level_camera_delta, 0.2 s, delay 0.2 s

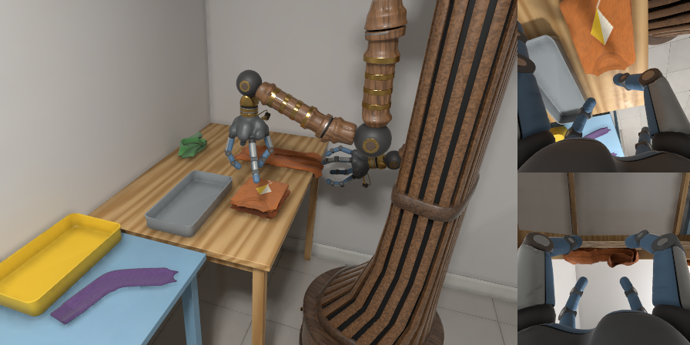R 339 781 1534, -89 31 32, -44 -67 -59, 109, tips 0 -65 179, 64 0 179, 0 64 179, -64 0 179. L -23 587 1170, 0 100 0, 98 0 19, 54, tips 0 37 179, 146 0 157, 0 -37 178, -142 0 161. Base. Camera 1580, 1 47 88, 100 -2 0

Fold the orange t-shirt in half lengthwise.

R490501504500500500501t500500500i501500500m500501500r499500500 L500500500500500500501t500500500i500500500m500500500r496500496 B500500500
